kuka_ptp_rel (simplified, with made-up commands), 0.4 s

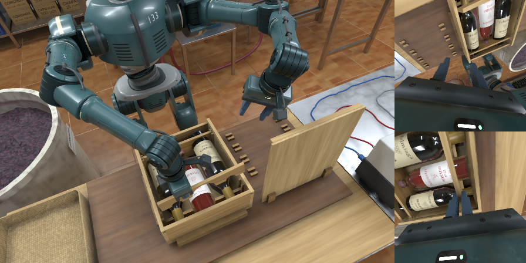R joints 104 5 -126 53 -53 69 -53, 591 -51 194, 1 9 -100, 100 0 1, 8. L joints 99 32 -86 63 112 -109 4, 521 201 327, -28 -17 -94, -49 -82 30, 48. Torso joints 464. Base. Camera 950 -92 876, -61 18 -77, 39 92 -9

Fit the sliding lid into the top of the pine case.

R: PTP_REL {A1 0.00, A2 -0.03, A3 0.00, A4 -0.07, A5 0.02, A6 0.05, A7 -0.02}
R: GRIP(0.0)
L: PTP_REL {A1 7.02, A2 -4.31, A3 -10.69, A4 -6.56, A5 -4.56, A6 0.13, A7 -19.20}
